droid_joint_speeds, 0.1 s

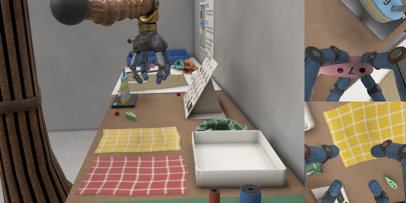R joints 93 55 -118 130 46 -94 -55, 420 -331 259, 0 0 -100, -17 99 0, 85, tips 0 -52 179, 51 0 179, 0 52 179, -52 0 179. L joints 66 60 -108 102 57 -81 22, 593 320 215, 0 0 -100, -93 38 0, 39, tips 0 29 177, 31 2 177, -2 -29 178, -30 -1 177. Torso joints 638. Base. Camera 3 -1629 522, 29 92 -26, 95 -31 -4

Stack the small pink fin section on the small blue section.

[0.00, 0.00, 0.00, 0.00, 0.00, 0.00, 0.00, 0.57, 0.000, 0.000, 0.000, 0.000, 0.000, 0.000, 0.000, 0.000, 0.000, 0.000, 0.000, 0.000, 0.01, 0.17, -0.02, 0.16, 0.16, -0.03, -0.54, 0.88, 0.000, 0.000, 0.000, 0.000, 0.000, 0.000, 0.000, 0.000, 0.000, 0.000, 0.000, 0.000, 0.000, 0.000, 0.000, 0.00]
